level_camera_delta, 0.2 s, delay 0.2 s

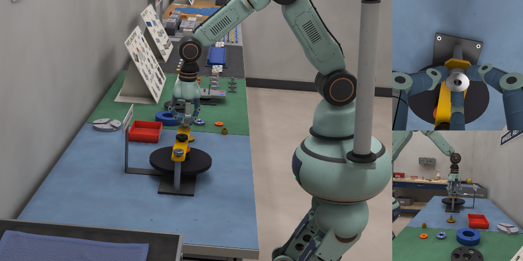R 2 650 1774, 0 100 0, 93 0 -37, 24, tips 0 -20 145, 18 10 146, -17 9 145. Base. Camera 1648, 2 36 93, 100 -6 0

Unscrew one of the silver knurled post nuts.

R500499500500529501507t500496500i503502500m496502500
